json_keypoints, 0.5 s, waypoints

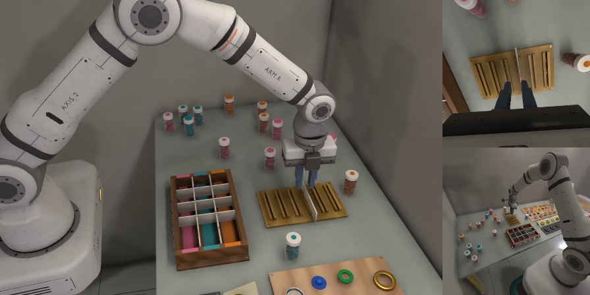R 658 -7 68, 0 0 -100, 99 -16 0, 18. Base. Camera 347 -622 704, 14 78 -61, 97 -22 -5
{"arm": {"points": [657.7, -6.7, 187.9, 639.2, -3.8, 67.8, 676.9, -10.1, 67.9]}, "base": [0.0, 0.0, 0.000]}

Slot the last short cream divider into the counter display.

{"arm": {"points": [668.3, -6.3, 182.4, 649.6, -4.5, 62.4, 687.6, -8.4, 62.5]}}
